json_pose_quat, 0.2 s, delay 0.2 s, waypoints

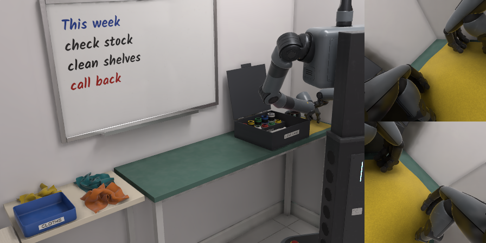R 622 -182 16, 7 -7 -100, 86 51 2, 42, tips 13 5 124, 25 64 124, 6 64 124, -14 64 121. L 546 -27 16, 3 -2 -100, -97 -23 -2, 47, tips 12 0 123, 25 -64 125, 6 -64 124, -14 -64 121. Base. Camera -1426 887 740, 95 -12 -30, -14 -99 -5
{"right": {"position": [0.622, -0.182, 0.016], "rotation": [0.045, 0.494, 0.868, -0.013], "gripper": 0.042, "thumb": [0.013, 0.005, 0.124], "index": [0.025, 0.064, 0.124], "middle": [0.006, 0.064, 0.124], "ring": [-0.014, 0.064, 0.121]}, "left": {"position": [0.546, -0.027, 0.016], "rotation": [0.002, -0.785, 0.619, -0.017], "gripper": 0.047, "thumb": [0.012, 0.000, 0.123], "index": [0.025, -0.064, 0.125], "middle": [0.006, -0.064, 0.124], "ring": [-0.014, -0.064, 0.121]}, "base": [0.000, 0.000, 0.000]}

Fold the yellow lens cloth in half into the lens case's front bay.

{"right": {"position": [0.622, -0.183, 0.014], "rotation": [0.040, 0.493, 0.869, -0.017], "gripper": 0.000, "thumb": [0.020, 0.049, 0.118], "middle": [0.006, 0.064, 0.125], "ring": [-0.015, 0.065, 0.121]}, "left": {"position": [0.546, -0.027, 0.014], "rotation": [-0.006, -0.785, 0.619, -0.013], "middle": [0.006, -0.064, 0.125], "ring": [-0.015, -0.064, 0.121]}}
